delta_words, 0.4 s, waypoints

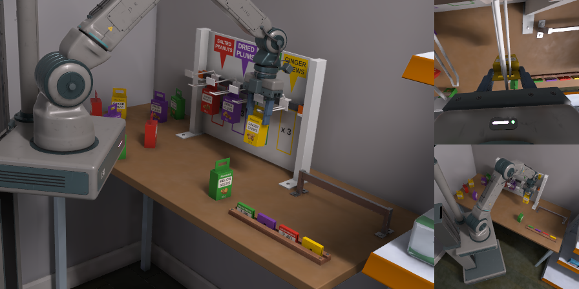R 158 508 1541, -6 100 -6, 69 0 -73, 53. Base. Camera 707, 3 36 93, 100 -8 0

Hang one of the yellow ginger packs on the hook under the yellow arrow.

R right 27 down 2 away 26 tipaway 2 tipright 2 close 1 B500500500
